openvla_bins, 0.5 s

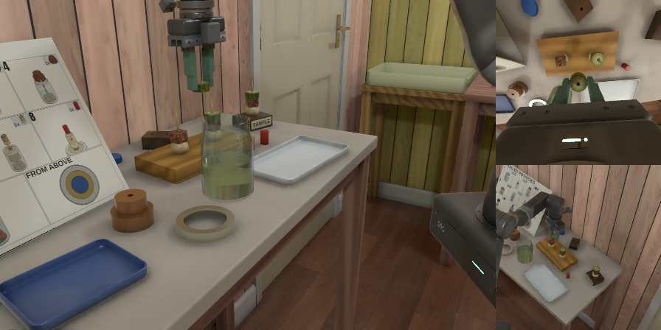R -93 -163 881, 2 93 37, 62 -30 72, 34. Camera 340, -2 -93 -37

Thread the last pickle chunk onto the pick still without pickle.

89 128 114 128 128 128 75
